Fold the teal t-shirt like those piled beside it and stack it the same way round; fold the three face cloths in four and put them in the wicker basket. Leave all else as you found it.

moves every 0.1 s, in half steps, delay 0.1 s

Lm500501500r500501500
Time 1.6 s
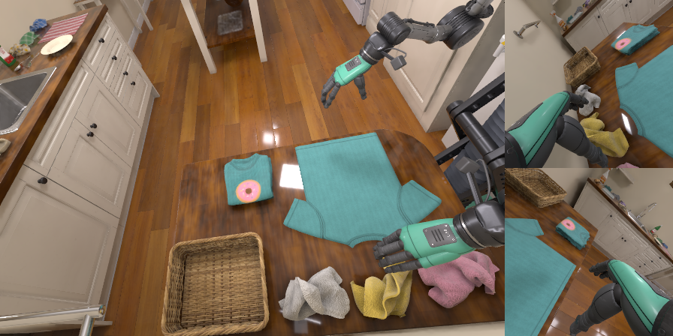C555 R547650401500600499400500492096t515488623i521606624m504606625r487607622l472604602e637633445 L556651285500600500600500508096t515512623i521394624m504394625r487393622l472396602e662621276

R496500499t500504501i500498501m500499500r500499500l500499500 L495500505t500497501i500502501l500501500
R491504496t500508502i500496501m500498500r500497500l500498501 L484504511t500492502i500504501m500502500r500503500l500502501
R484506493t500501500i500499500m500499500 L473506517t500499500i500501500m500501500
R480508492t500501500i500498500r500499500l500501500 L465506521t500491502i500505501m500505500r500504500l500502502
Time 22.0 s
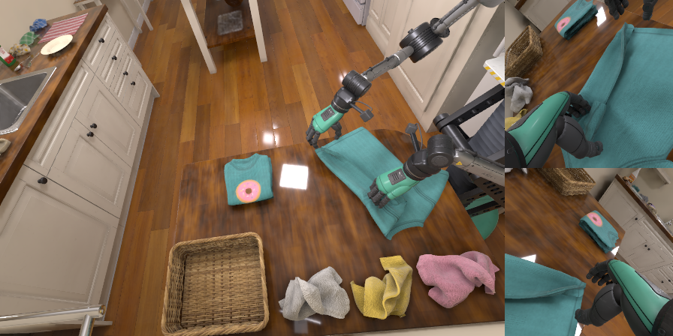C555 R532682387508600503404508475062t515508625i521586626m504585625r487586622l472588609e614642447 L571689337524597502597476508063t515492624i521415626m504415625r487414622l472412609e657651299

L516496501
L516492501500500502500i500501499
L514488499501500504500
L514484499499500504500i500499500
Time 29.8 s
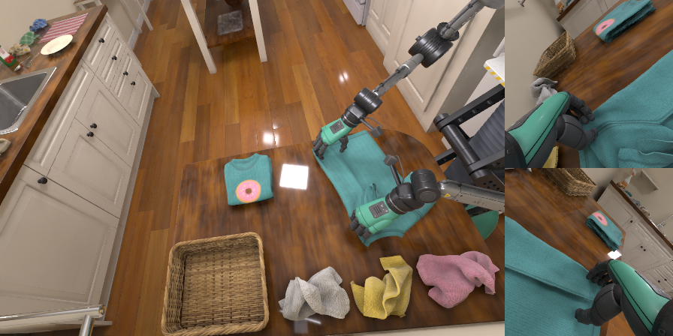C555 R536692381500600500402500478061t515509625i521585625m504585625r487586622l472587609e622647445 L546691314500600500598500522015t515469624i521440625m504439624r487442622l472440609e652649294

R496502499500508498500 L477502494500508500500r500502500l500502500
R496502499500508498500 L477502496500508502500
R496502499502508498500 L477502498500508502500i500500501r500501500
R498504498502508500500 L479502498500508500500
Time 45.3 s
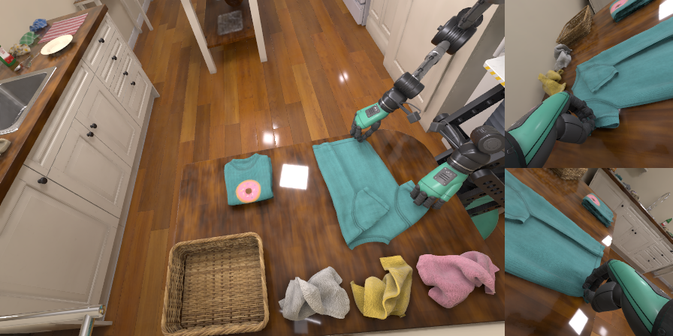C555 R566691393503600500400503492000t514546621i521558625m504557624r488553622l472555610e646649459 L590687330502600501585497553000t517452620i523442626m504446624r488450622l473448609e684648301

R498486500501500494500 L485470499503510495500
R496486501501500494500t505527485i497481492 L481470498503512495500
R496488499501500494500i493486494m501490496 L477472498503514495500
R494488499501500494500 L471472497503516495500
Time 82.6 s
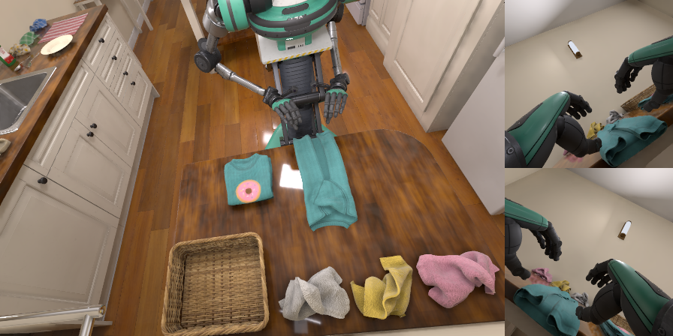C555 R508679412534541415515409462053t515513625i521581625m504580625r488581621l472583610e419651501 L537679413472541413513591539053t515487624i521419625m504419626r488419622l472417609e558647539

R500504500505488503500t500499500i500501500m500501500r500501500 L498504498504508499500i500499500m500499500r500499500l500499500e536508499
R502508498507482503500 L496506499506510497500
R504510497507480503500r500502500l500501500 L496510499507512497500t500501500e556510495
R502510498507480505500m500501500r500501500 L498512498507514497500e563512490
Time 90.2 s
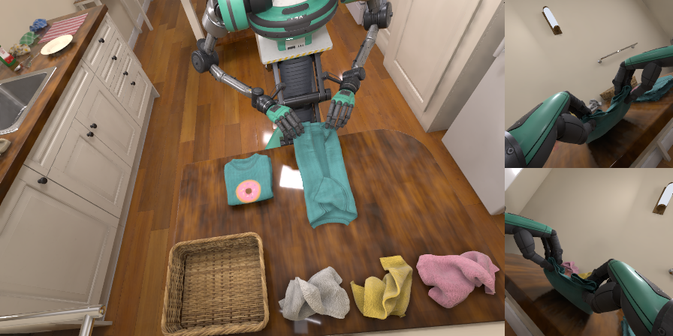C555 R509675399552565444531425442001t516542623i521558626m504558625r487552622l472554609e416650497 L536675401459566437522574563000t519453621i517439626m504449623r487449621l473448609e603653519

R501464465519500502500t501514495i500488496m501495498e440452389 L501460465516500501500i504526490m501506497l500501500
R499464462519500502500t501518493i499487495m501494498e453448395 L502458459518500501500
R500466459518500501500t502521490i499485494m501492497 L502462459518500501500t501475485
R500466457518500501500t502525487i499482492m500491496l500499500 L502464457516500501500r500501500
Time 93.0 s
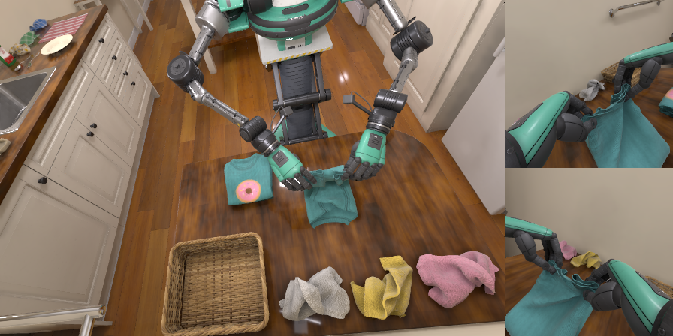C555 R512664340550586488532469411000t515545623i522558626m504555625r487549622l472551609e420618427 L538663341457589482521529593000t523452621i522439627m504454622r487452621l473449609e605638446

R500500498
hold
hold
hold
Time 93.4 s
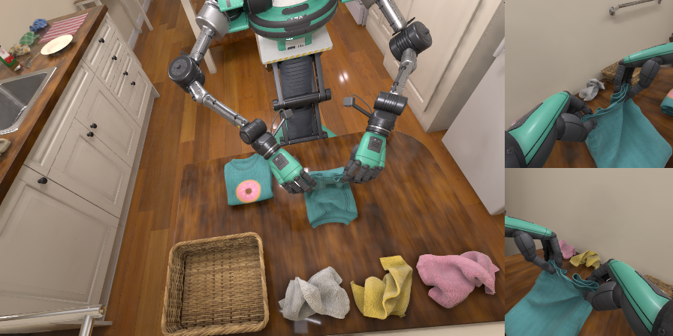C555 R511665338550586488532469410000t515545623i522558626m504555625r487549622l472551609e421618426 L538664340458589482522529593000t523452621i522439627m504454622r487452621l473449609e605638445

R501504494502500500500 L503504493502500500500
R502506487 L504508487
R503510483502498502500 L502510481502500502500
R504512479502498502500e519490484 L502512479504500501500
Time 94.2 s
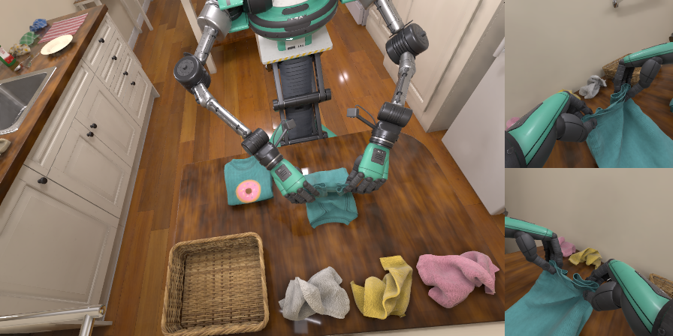C555 R513669332550586492533473410000t515545623i522558626m504555625r487549622l472551609e427617422 L539668333457589486521526594000t523452621i522439627m504454622r487452621l473449609e600637440

R503524473 L503524473504500501500
R503526473504500499500 L503526475
R501524473 L503524475502500500500
R501526475502500502500 L501526475504500499500
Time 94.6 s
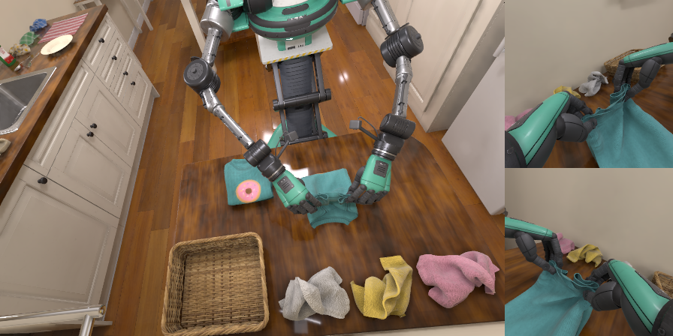C555 R513674326550586495533476409000t515545623i522558626m504555625r487549622l472551609e435620420 L540674328457589488521523595000t523452621i522439627m504454622r487452621l473449609e595635436

R500526478502500502500 L500526478
R500526480502500500500t502514494i498486495 L500528480502498500500
R501528482502500500500t502512495i498487495 L502526481502498500500
R501526484502500500500t502514494i498486495 L503526483502500500500
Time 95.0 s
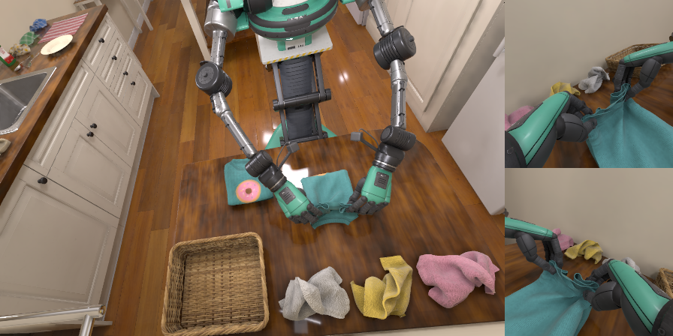C555 R513680322550586497533477408000t515545623i522558627m504555625r487549622l472551609e444624419 L540679323457590490521521596000t523452621i522439627m504454622r487452621l473449609e588633432

R501522484 L501524485502500500500
R501522485502502502500t502512495i498487495 L500522488
R500520490 L500518490
R501516494 L500514492502500500500
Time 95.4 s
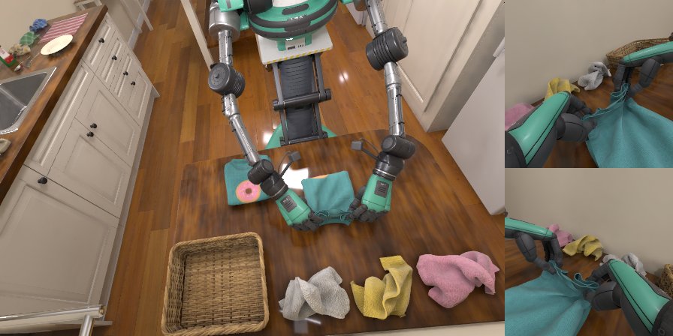C555 R514686318550587498533479408000t515545623i521558627m504555625r487549622l472551609e454625417 L540685320457590491521519596000t523452621i522439627m504454622r487452621l473449609e580630428

R500508498500500500500i499487495 L499508496
hold
hold
hold
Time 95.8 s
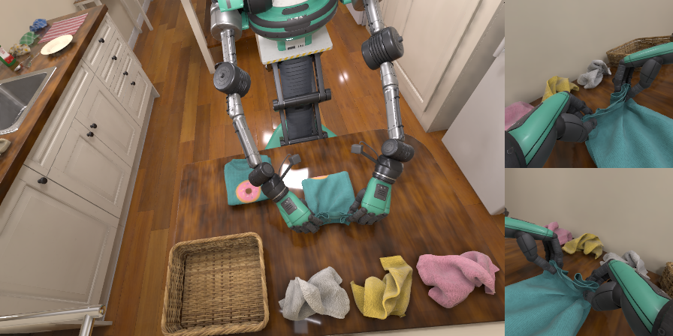C555 R513687318550587498533479408000t515545623i522558626m504555625r487549622l472551609e459625417 L540686319457590492521519596000t523452621i522439627m504454622r487452621l473449609e576627426

hold
R500500498
hold
hold
hold
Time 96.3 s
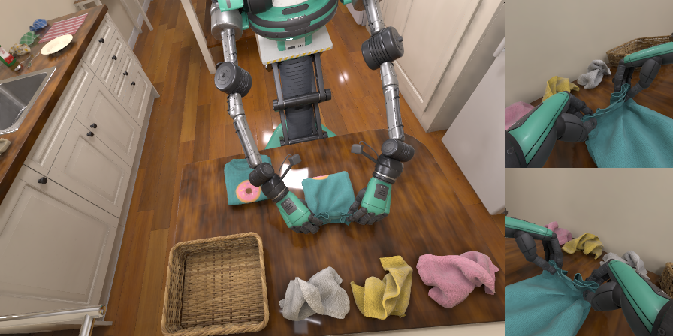C555 R513687318550587498533479408000t515545623i522558626m504555625r487549622l472551609e460624417 L540686319457590492521519596000t523452621i522439627m504454622r487452621l473449609e576627426

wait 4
R499498504 L501500504
R500500510 L502500508t498474485
R498502513t502507497i499490496m501496498r500502500l500501500 L501502514t496482490i498523491m500499500r500498500l499498500
R499500515t501498500i499495498m500500499r500506500l500505500 L499500515t494498499i499513496m500494502r500494500l499495500
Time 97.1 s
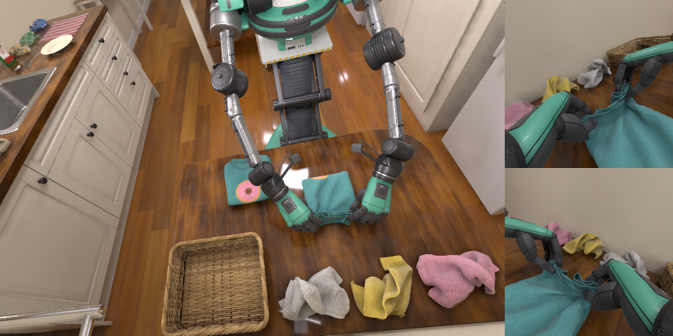C555 R513687319550587498533479408000t515545623i522558626m504555625r487549622l472551609e457625417 L540686320457590492521519596000t523452621i522439627m504454622r487452621l473449609e578628427

R498500511t500490502i499501499m500504500r500508500l500508500 L500500510t492512503i499503498m500488503r500489501l499491500
R497500507t500491502i499500499m500502500r500507500l500506500 L501498506i498505498m500491503r500493500l500495500
Rt500487501i499506499m500508500r500508500l500507500 Lt493517502i498498498m500487502r500491500l500491500
Rt500492500m500505500r500507500l500507500 Lt495514501i499495499r500494500l500493500
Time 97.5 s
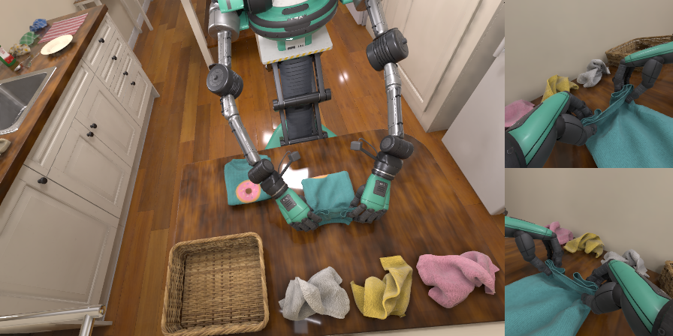C555 R513688321550587498533479408006t515537624i521558625m504558625r487557622l472558609e452627418 L540686322457590492521519596005t516462624i521442625m504443625r487443622l472442609e581631430

R500498502t500495500 Lt499506500i500495500m500495500
Rt500499500 Lt501500500
Lm500501500
Rt500498500i500503500m500503500r500503500l500504500 Lt501501500i500497500m500498500r500496500l501496500
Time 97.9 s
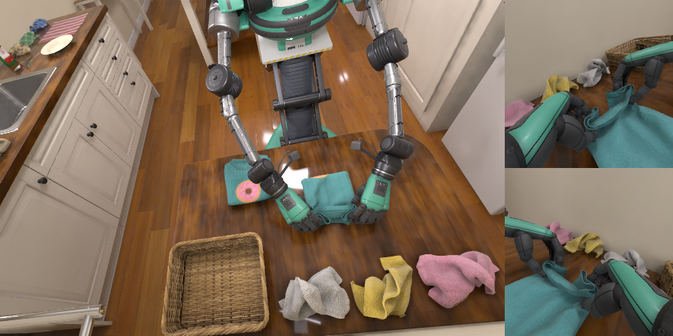C555 R513687321550587498533479408017t515530624i521563625m504562625r487563622l472565609e452627419 L540686322457590492521519596019t514470624i521437625m504437625r487437622l472435609e582631430

Rt500497500m500504500r500504500 Lt500503500m500497500
R500498500 L500498502t500503500i500497500
hold
Rt500497500i500503500m500503500r500503500l500503500 Lt500502500i500498500m500498500r500498500l500497500
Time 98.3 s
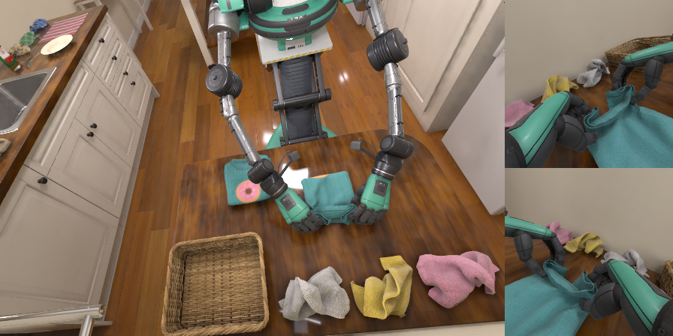C555 R513687321550587498533479408023t515528624i521566625m504566625r487567622l472568609e452627419 L540686322457590492521519596024t515473624i521434625m504434625r487434622l473432609e582632430

Rt500496500i500504500m500503500r500503500l500504500 L500498500t500503500i500496500m500496500r500496500l500496500
R498496500t500497500i500503500l500503500 Lt500502500i500498500m500498500r500498500l500497500
Rt500495500i500504500m500504500r500504500l500504500 L500496500t501505500i500495500m500495500r500495500l500495500
R500496500t500497500r500503500 Lt501503500i500498500m500498500r500498500l500498500
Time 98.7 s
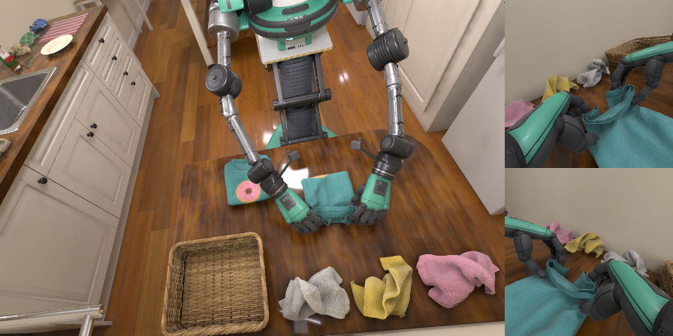C555 R513687321550587498533479408029t515525624i521569625m504569625r487570622l472572609e451627419 L540686322457590492521519596029t514475624i521431625m504431625r487431622l473428609e582632430

Rt500495500i500504500m500505500r500504500l500504500 L500496500t500505500i500495500m500495500r500495500l500496500
R500496502
hold
L500498502
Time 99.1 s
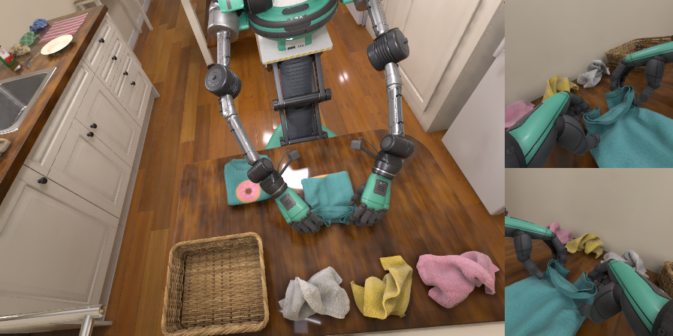C555 R513687321550587498533479408038t515520624i521573625m504574625r487574622l472576609e451626419 L540686322457590492521519596039t515480624i521426625m504426625r487426622l473424609e582631430

hold
hold
hold
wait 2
R500496500494502501500i500501500r500501500l500501500 L500498500492498500500t500501500l500499500
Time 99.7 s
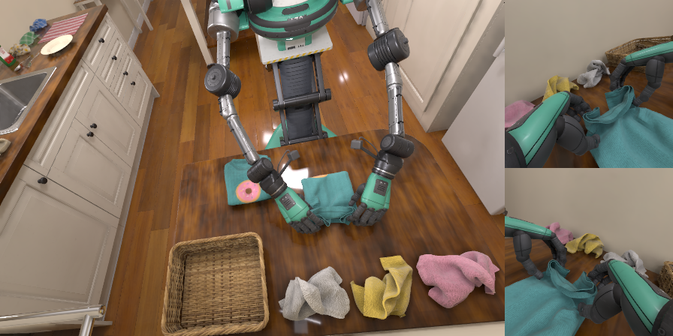C555 R513686321550587498533479408039t515520624i521574625m504574625r487574622l472576609e451626419 L540685322457590492521519596040t515480624i521426625m504426625r487425622l473424609e582632430

R503494504486506501500t500499500m500501500l500502500 L499494504485496499500i500499500m500499500r500499500l500498500
R502492508480508502500e455498509 L497492507481494498500
R502492510478510502500t500498500i500502500r500502500e456490504 L495490507477494498500t500502500i500498500m500498500r500498500
R501490506480510502500e466488502 L495492507478494500500i500499500m500499500e525522526
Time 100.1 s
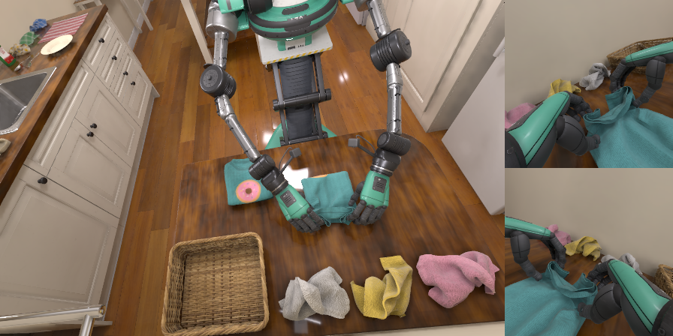C555 R513686321549587489530472409040t514519624i521575625m504575625r487575622l472577609e445627420 L540685323458589483519527595041t515481624i521425625m504425625r487425622l473422609e586636434

R505492507482506499500e477506508 L497494507482494499500
R508492509482506499500t501498500m500501500l500502500e486534523 L497492505484494499500t500501500i500499500m500499500l500499500
R508492509480508500500e500570543 L495492505479494498500
R505488505476512503500i500502500m500502500r500502500e515588556 L495490505475492499500t500502500i500498500m500498500r501498500l500498500
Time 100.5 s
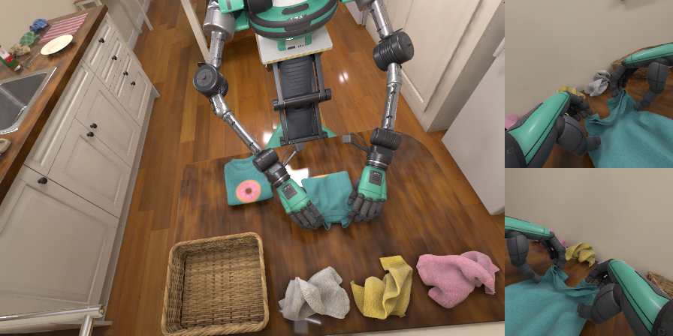C555 R514684322547584474525459412043t515518624i521576625m504576625r487577622l472578609e440628422 L539683323460586469515540590044t515482624i521424625m504424625r487423622l473422609e590640439

R501490506472514503500t500499500e530588561 L495490507473492499500
R499490504472516503500t500498500i500502500m500502500r500502500l501502500 L495490505473492499500t500502500i500498500l500498500
R501492504476514503500 L494490503475492497500m500499500r500499500l500498500
R501496504478512504500t500498500i500502500m500502500r500502500l500502500 L494494503479492498500t500502500i500498500m500498500r500498500l500498500
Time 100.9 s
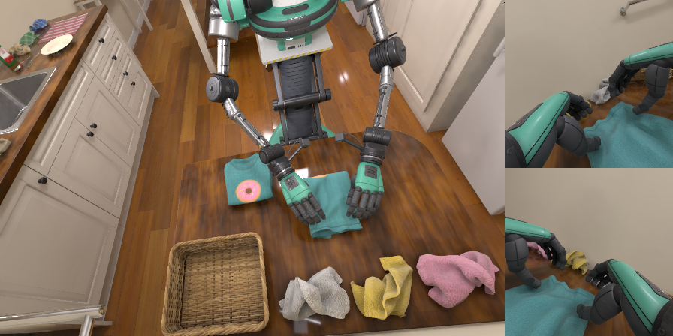C555 R515681323543578455518444419047t515516624i521578625m504578625r487578622l472580609e445645434 L539680323463579451511556582047t515484624i521422625m504422626r488422622l473420609e588647445

R502496502482510503500t500498500l500501500 L494496503484492499500l500498500
R504498501488508502500m501502500l500501500 L496496503487494498500t501502500
R504498501492504502500l500501500 L496498501i500499500m500499500r500499500
R504498497496502501500 L497498496496498499500
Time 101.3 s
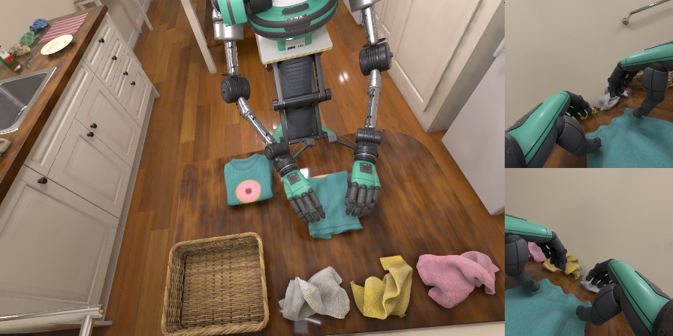C555 R515680323538573443514435426051t515514624i521580625m504580625r487580622l472582609e454653442 L538679324467573439508566575051t515486624i521421625m504420626r488420622l473418609e582653450

R504500491 L498500490498500500500t500501500
R505500483 L497500484
R504500479 L500500478
R503498475 L497500474
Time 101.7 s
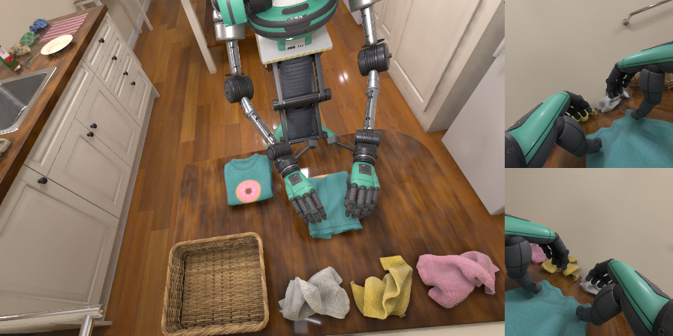C555 R516680321537572441513433427051t515514624i521580625m504580625r487580622l472583609e457653441 L537679322468572438507567574052t515487624i521420625m504420626r488419622l473418609e581652449

R503498475 L499498474
R504498477 L499498476
R502500479 L502500479
R501500482 L501500484
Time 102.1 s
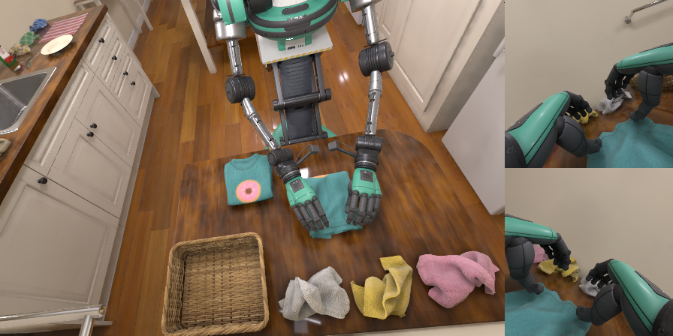C555 R517680316537572441513433427051t515514624i521580625m504580625r487580622l472583609e459649436 L537679316467572438507567574052t515487624i521420625m504420626r488419622l473418609e580647443

R501502484 L501502485
R501504485 L501504485
R499506486 L501506485
R500506488 L502506487
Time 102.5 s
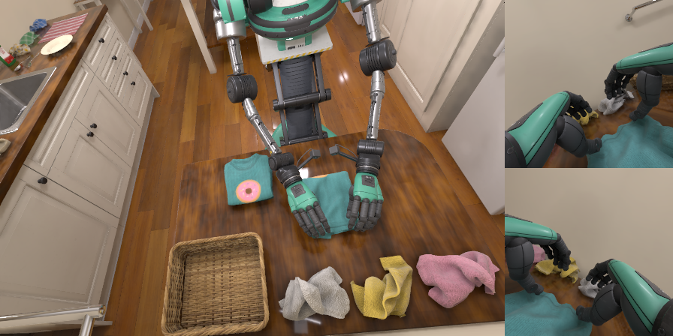C555 R517680312537572441513433427051t515514624i521580625m504580625r487580622l472583609e461646433 L537680313467572438507567574052t515487624i521420625m504420626r488419622l473418609e579643438

R500506488 L500506490
R500508490 L500506492
R498508490 L500506492
R498508492 L502506491
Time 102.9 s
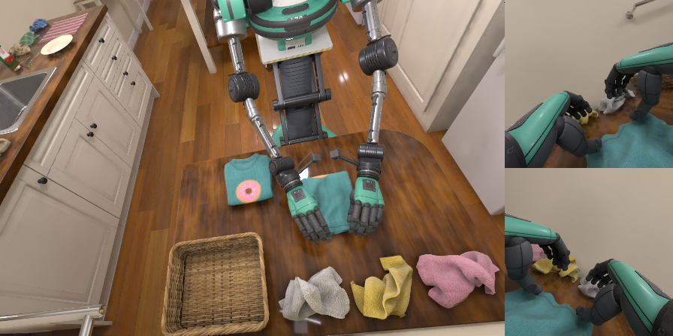C555 R517682309537572441513433427051t515514624i521580625m504580625r487580622l472583609e464643430 L537681310467571438507567574052t515487624i521420625m504420626r488419622l473418609e578639435

R498506492 L503506493
R499506494 L503506495
hold
hold
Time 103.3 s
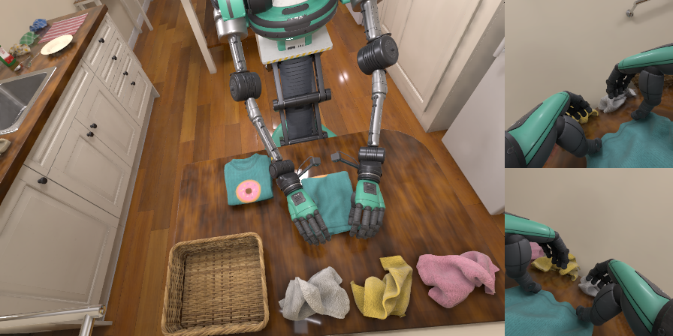C555 R517684308537572441513433427051t515514624i521580625m504580625r487580622l472583609e466641428 L538683309467571438507567574052t515487624i521420625m504420626r488419622l473418609e576636432

hold
hold
hold
R496486501500498500500 L502488502502502498500
R493476505502494502500 L505478507504506497500
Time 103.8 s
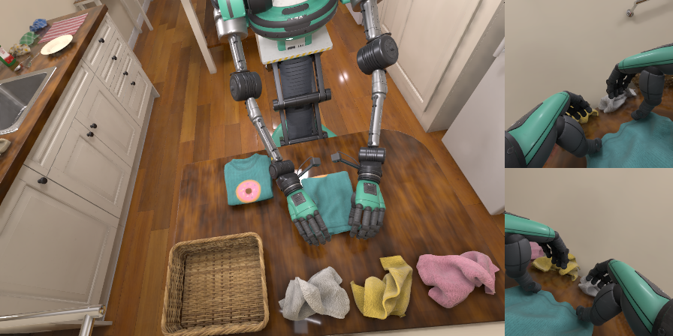C555 R517684308537572441514433427051t515514624i521580625m504580625r487580622l472583609e466640428 L538683309467572438508567574052t515487624i521420625m504420626r488419622l473418609e576636432

R492468512507490503500 L509470513506510497500
R493470516509488502500 L507470517507512497500
R494476520509490502500 L506474519509510496500
R497488525509492504500 L505486524511508496500t500499500
